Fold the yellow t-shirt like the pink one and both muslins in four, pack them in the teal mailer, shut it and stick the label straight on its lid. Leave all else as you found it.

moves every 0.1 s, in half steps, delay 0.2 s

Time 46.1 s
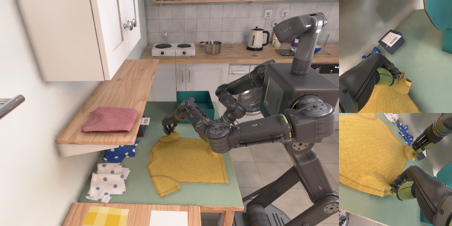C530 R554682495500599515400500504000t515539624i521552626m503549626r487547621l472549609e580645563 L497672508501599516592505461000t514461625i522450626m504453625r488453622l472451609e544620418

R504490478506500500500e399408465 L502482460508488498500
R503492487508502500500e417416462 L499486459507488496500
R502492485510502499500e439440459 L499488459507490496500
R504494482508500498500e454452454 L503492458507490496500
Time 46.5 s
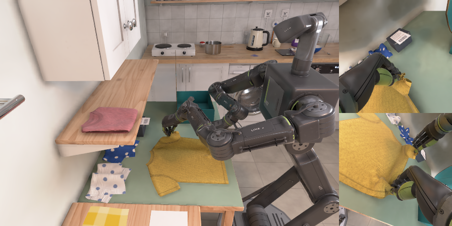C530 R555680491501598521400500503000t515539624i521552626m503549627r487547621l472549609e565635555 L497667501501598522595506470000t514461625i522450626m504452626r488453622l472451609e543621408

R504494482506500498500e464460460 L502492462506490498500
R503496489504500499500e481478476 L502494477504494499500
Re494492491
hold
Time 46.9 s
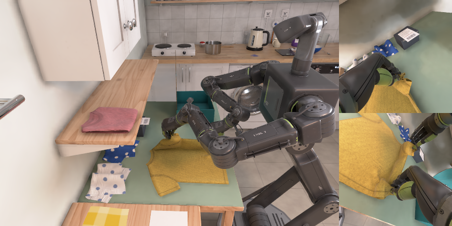C530 R555679488501596527400500504000t515539624i521552626m503549627r487547621l472549609e554624546 L496665492501596527597505478000t514461625i522450626m504452626r488453622l472451609e544622400

hold
hold
L502498499
L500500500
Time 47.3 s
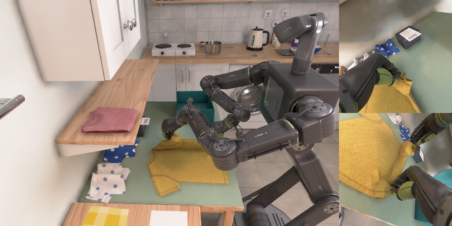C530 R555679488501596528400500504000t515539624i521552626m503549627r487547621l472549609e553623545 L497665491501596528598505479000t514461625i522450626m504452626r488453622l472451609e544622399

hold
hold
hold
hold
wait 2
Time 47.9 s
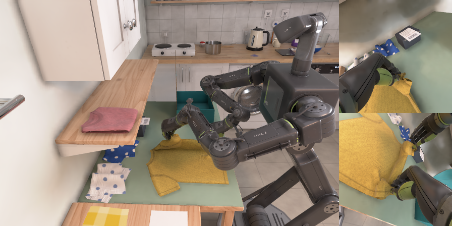C530 R555679488502596528400501504000t515539624i521552626m503549627r487547621l472549609e553623545 L496665492501596528598505479000t514461625i522450626m504452626r488453622l472451609e544622399

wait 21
R504500493506500500500e483480476 L502500491508496498500
R506502490513500501500e470462452 L501504481515492496500
R503502487515500500500e470458444 L501506475519490495500
R503502487516500500500e475466447 L501506475519490495500
R505502488516500500500e481472445 L502506477520490497500
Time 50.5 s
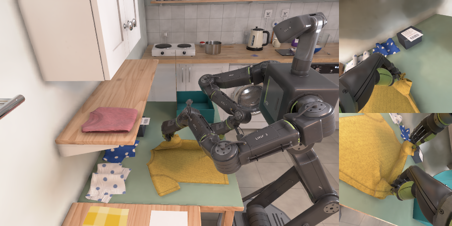C530 R556680487501594533400500504000t515539624i521552626m503549627r487547621l472549609e550619540 L496666490502594535598504483000t514461625i522450626m504452626r488453622l472451609e545624396

R506500490516500500500e485474446 L502506479520490497500
R506502490516500498500e489480451 L502508479519492495500
R504502491514500498500e493482452 L501510479517492495500
R504504491514498498500e495486458 L501510479519492495500
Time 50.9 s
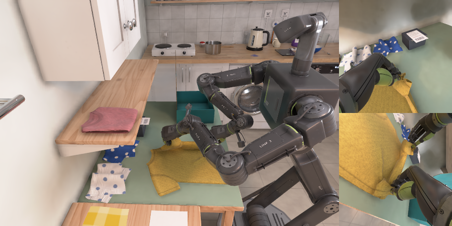C530 R556680485501589545400499504000t515540624i521552626m503549627r487547621l472549609e546613527 L496668485502588548600503490000t514461625i522450626m504452626r488453622l472451609e549628389

R504504491516498498500e496490462 L502512479519492495500
R504504491516498498500e498494463 L502516479519492493500
R504504491516496498500t505537479e499494465 L502516479519492493500
R504506491514496496500e501494465 L502518479519492493500
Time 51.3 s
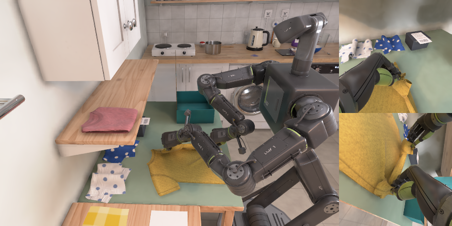C530 R556681484502584555400501503000t515540624i521552626m503549627r487547621l472549609e545610518 L496670481503580560600499496000t514460625i522450626m504452626r488453622l472451609e553633382

R504506493514498496500e501494466 L503516481519494493500
R504506493515496496500 L503516481519494493500
R504508493515496496500e505502465 L501520479519494495500
R504510493515496496500e506504467 L501522481519494493500
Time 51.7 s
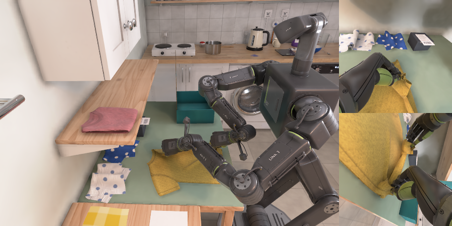C530 R557682482502577564400503500000t515540624i521552626m503549627r487547621l472549609e545609510 L496674477504570571600494501000t514460625i522450626m504452626r488453622l472451609e558638377

R502510493515496496500e506504469 L504522482519494493500
R505512495515496496500e508504467 L504522482519494493500
R505510495514496496500 L504524482517494493500
R503506497508498498500 L501512489511496495500
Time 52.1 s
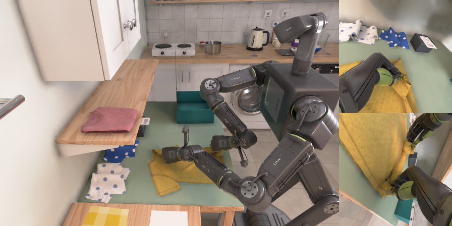C530 R557685481502568573400506498000t515540624i521552626m503549627r487547621l472549609e546610503 L496679472504559581599488504000t514460625i522450626m504452626r488453622l472451609e564641373

hold
R502498501
hold
hold
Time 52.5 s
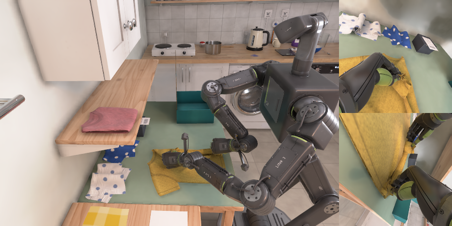C530 R557686480502564576400507497000t515540624i521552626m503549627r487547621l472549609e547611499 L496681470504553585599485505000t514460625i522450626m503452626r488453622l472451609e566643372

L502498501
R503500503 L503498503
hold
hold
R501498504 L503498503
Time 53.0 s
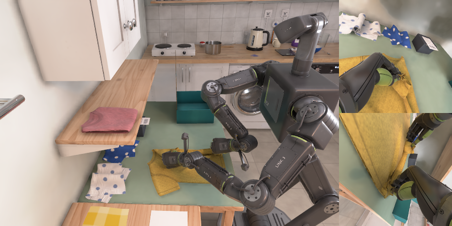C530 R557686480502565576400507497000t515540624i521552626m503549627r487547621l472549609e547611499 L496681471504553585599485505000t514460625i522450626m503452626r488453622l472451609e566643372

hold
hold
R504500501502500499500 L501500512502500499500
R504502501 L502504522
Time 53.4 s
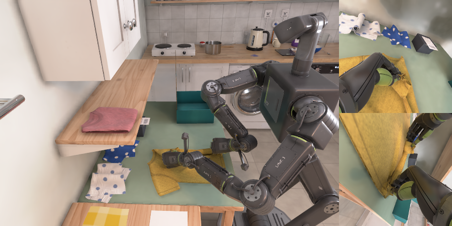C530 R557686481502565576400507497000t515540624i521552626m503549627r487547621l472549609e547611499 L496681471504553585599485505000t514460625i522450626m503452626r488453622l472451609e566643372

R505504503 L503506526502500501500
R505502503499500498500 L503504528502500501500
R507502502 L503504526502500501500
L502504524504500501500
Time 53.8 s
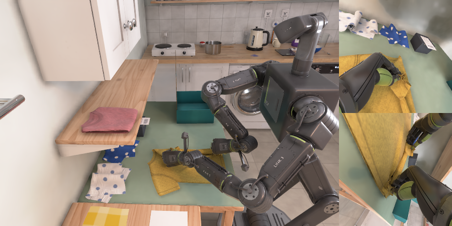C530 R558687481503564577400508497000t515540624i521552626m503549627r487547621l472549609e547612498 L496682475504552586599485505000t514460625i522450626m503452626r488453622l472451609e566645375

R504500501 L502502514e495502512
Le495496503
R502500501
hold
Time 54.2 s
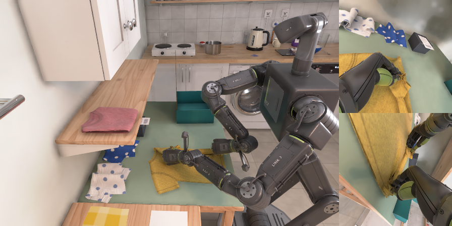C530 R558687481503564577400508497000t515540624i521552626m503549627r487547621l472549609e547612498 L496683479504550587599485504000t514460625i522450626m503452626r488453622l473451609e566647378

Rt505536480i498477489m502487492 Lt506459477
Rt503524488i499488494m502496496r499507501l498506501 Lt504472486i498512494m501502496r499493501l497493502
Rt501498498i500508499m500513499r499517502l498519501 Lt502501497i499492500m500488500r498479502l496482502
Rt499479501i500521500m499521500r499525501l500522500 Lt501522500i500477500m500474500r499474500l498476501
R502498499500502500500t499474502i499520500m500524500r501517500l501517499 Lt501526500i499477499m500476500r501481499l499479500
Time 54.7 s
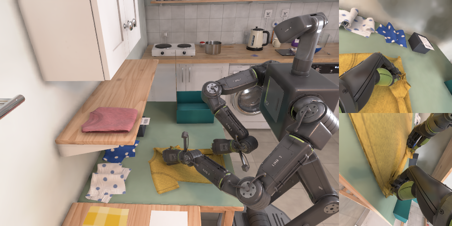C530 R558687481503564577400508497000t516540624i521553626m505550627r487549622l472551610e547612498 L496683479504550587599485504000t514460625i522449626m504451626r488452622l473450609e565647378

Ri499519499m500515499r502508498l501509499 Li499482499r502488498l500481498
Rt500493500i500511498r501507499l501508499 Lt500507500i499493500r501488498l500486497
Ri500503500 Li500499500r500490498l499488497
Ri500498501r500504500l501503500 Ll498491498
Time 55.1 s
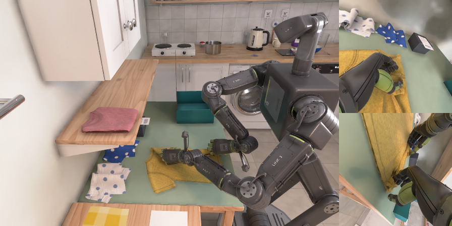C530 R558687480504564577400508498042t515518625i521575626m504575626r487571622l471573610e547612498 L496683479503550587599485505042t515482624i521425625m504425625r488427622l475426610e565647378

Ri500496501 Lr500497500l497495500
Ri501496500 Lr499500501l496498501
Lr499501501l496500501
Ri500499500 Lr499503501l496501501
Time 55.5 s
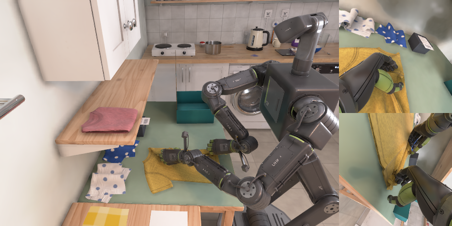C530 R558687480504564577400508498045t515517624i521578626m504576625r488577622l472579609e547612498 L496683479503550587599485505044t515483624i521424625m504424625r488418620l475415607e565647378

L502502499r499503501l495502501
Lr500504501l495502501
Ll495502501
R502498499 Lr500503501l495502501
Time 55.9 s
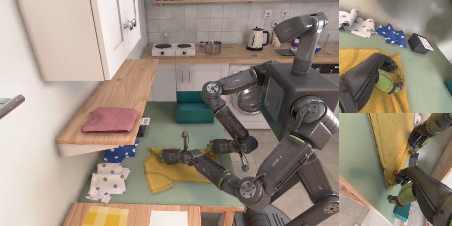C530 R558687480504564577400508498044t515517624i521576626m504576625r488577622l473579609e547612498 L496682479503550587599486504044t515483624i521424625m504424625r487420621l474418608e565647378

Ll495503501
R501492496496500501500 L505500495497498497500r500502500
R500476484490500503500 L506488476491498496500l495502500
R498464476484500502500i500501500 L506478459485500498500
R497462480482500501500 L502468454482502501500r500499500
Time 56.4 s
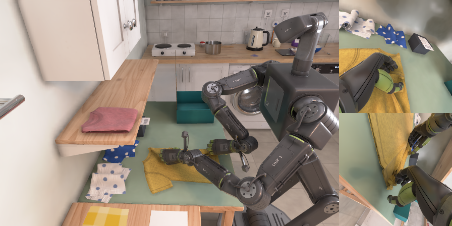C530 R558687480504565576400508498044t515517624i521576626m504576625r488577622l473579609e547612498 L496682478503550586599486505044t515483624i521424625m504424625r488424622l473421610e565646378

R497466488478500502500 L503466458478502502500l502500500
R496470501476500502500e491490544 L502464462476504504500l504500500
R496474507474500503500 L501464465474506505500
R494474510474502503500 L500464463472506505500
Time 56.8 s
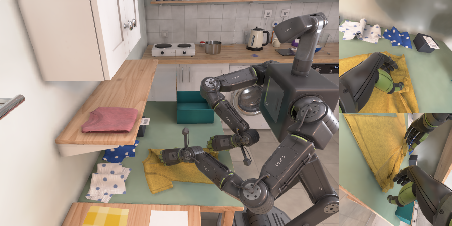C530 R557680475503574567400507497044t515517624i521576626m504576625r488577622l473579609e546607502 L496677468503562579599486507044t515483624i521424625m504424625r488423622l469421609e564640370

R496474509474502503500e493468543 L502466462472504505500
R498476507474500503500e493452537 L502466462475504507500
R498478507478500502500e497452528 L502470468479504506500
R499486504 L502484483e492474492
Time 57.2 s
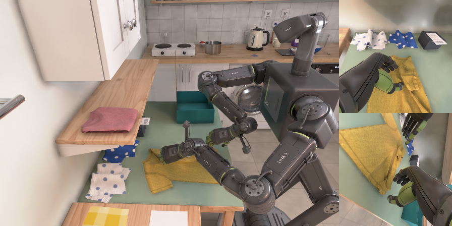C530 R556675476502586551400505496044t515517624i521576626m504576625r488577622l473579609e544603512 L496671459503576565599492505044t515483624i521424625m504424625r488423622l473422609e562631365

L501494498496502499500e494486500
hold
L503500503500500500500
hold
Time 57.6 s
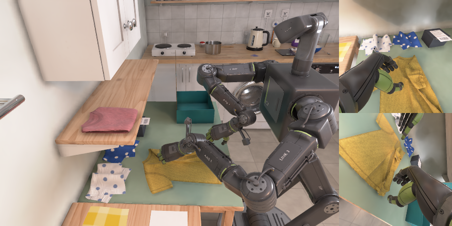C530 R556672476502591542400504496044t515517624i521576626m504576625r488577622l473579609e543596516 L496667455502582557600494504044t515483624i521424625m504424625r488423622l473422609e561626363

R504498501498500501500
hold
hold
B502499500
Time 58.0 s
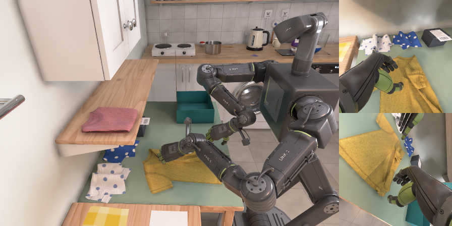C530 R556672476502591542400504496044t515517624i521576626m504576625r488577622l473579609e543596516 L496667455502582557600494504044t515483624i521424625m504424625r488423622l473422609e561626363

B511493500
B523486500
R494502508 B530482500
B527483499
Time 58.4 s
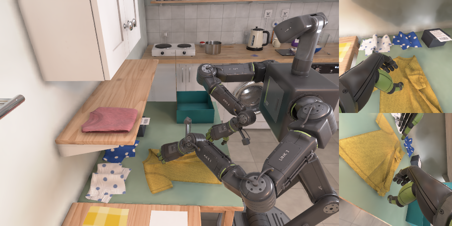C530 R555672476501591542400503496044t515517624i521576626m504576625r488577622l473579609e542597517 L496667455502582557600495504044t515483624i521424625m504424625r488423622l473422609e559626364

B516490499
hold
hold
hold
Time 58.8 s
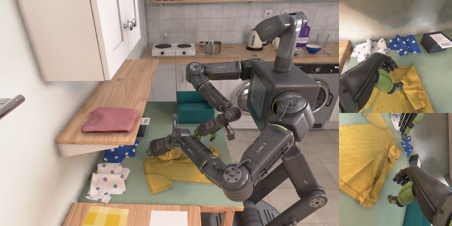C530 R541673486503591541400504496044t515517624i521576626m504576625r488577622l473579609e531597525 L482669465503583556600493504044t515483624i521424625m504424625r488423622l473422609e549626371

hold
hold
hold
L499498504
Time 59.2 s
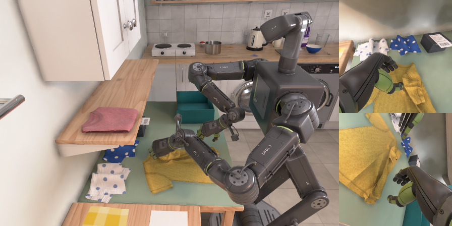C530 R545672483501591542400503496044t515517624i521576626m504576625r488577622l473579609e532597524 L486667462502582557600495504044t515483624i521424625m504424625r488423622l473422609e549626370

hold
hold
R506498500497490497500t500503500i500497500m500498500r500498500l500498500 L510498506496514507500t500498500i500502500m500502500r500503500l500502500
R507500502492478494500t500505500i500494500m500491500r500495500l500496500 L512500513491526513500t500495500m500501500l500503500
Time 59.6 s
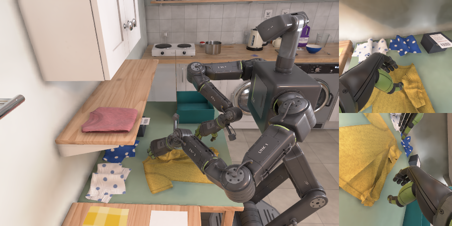C530 R544673484502591542400504496044t515517624i521576626m504576625r488577622l473579609e532597524 L484667463503582557600494504044t515483624i521424625m504424625r488423622l473422609e549626371

R505502505490474492500t500505500m500496500r500495500l500496500 L515502517487530514500t501486498i500506499m500503499
R507502504492474492500t500505500i500494500m500496500r500495500l500496500 L517500518488532516500t500496499i500502500m500501500
R509500504492474494500t500504500i500495500m500497500r500495500l500495500 L517500516488532516500t500490498i500506500m500505500
R511500501492474494500t500501500i500499500m500499500l500495500 L516500514490532515500t499506501i500498501m500501501
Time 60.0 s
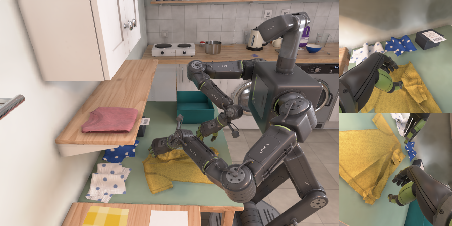C530 R545673484500593538402507483035t515521624i521571626m504570625r488573622l473575609e532595529 L487668464505586551599501489035t516477624i521427625m504425625r488426622l473424609e548625371

R509502502492474492500t500507499i500496499m500498500l500497500e506500546 L519500516490532515500
R507502502492474492500t500502500i500499500e507510558 L519500516487530514500i500497500
R507502504490474492500t500506499i500496499 L517500516487530514500
R507502504490474492500t500499500i500501500 L517502516490532515500
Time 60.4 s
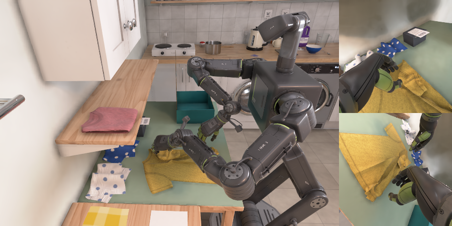C530 R546674484499595532407511464028t515526624i521567625m504568625r488568622l472570609e533593537 L490669467505590543593511465034t515477624i521428626m504428626r488426622l473424609e547623371

R509500502492474492500 L517500516490532515500
R509500502492474492500 L518500514489532513500
R509502502492474492500 L518502514489532513500e484476510
R509504504492474494500 L516504514489532513500e483474513
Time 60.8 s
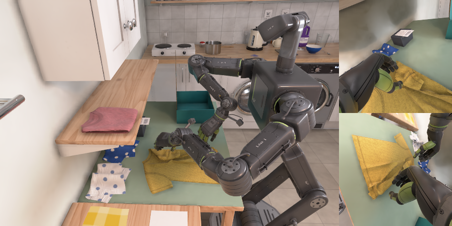C530 R548675484500597525417514446024t515528624i521566625m504567625r488568622l472569609e535593547 L493669470504594533581517443037t515479624i521427625m504427626r488426622l473424609e545619372

R510506506491472496500 L514504515488532509500
R512508505491470496500 L512506515489534507500
R514508507491468496500 L510508516489534505500
R514508507491468498500 L510508516489534505500
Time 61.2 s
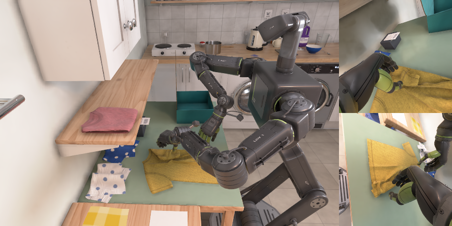C530 R550676484500598519431514429025t515527624i521567625m504567625r488568622l472569609e538592556 L496671473502597524563517424037t515479624i521427625m504427626r488426622l473424609e541614375

R515510508491468498500 L512508513491536505500
R514510507491468498500e524508541 L512508513491536505500
R512510507491468498500e527518540 L512508515489536505500
R512510507493470496500e525514539 L512508515489536507500
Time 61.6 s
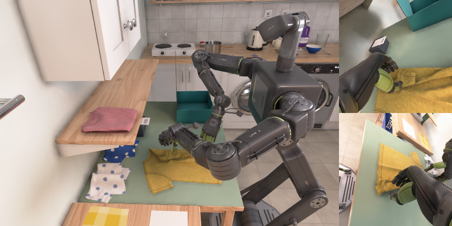C530 R552678485498599512450510414025t515527624i521567625m504567625r488568622l472569609e542592565 L498673476504599516540513409037t515479624i521427625m504427626r488426622l473424609e538612380

R512510507493470496500e520506528 L512508515491534506500
R514510505491468496500e515500519 L514510513491534505500
R514508505491468498500e508490508 L512508513489534505500
R514508505493470498500 L512508513491532505500
